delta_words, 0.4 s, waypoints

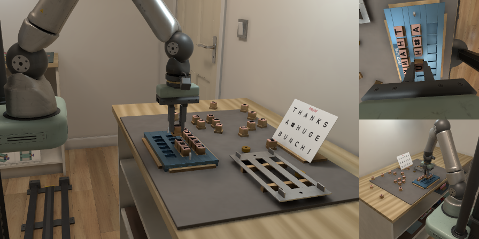R 2 336 961, 0 100 0, -95 0 -30, 19. Base. Camera 411, 1 31 95, 100 -3 0

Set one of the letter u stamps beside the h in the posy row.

R right 1 down 11 away 1 tipaway 0 close 19 B500500500
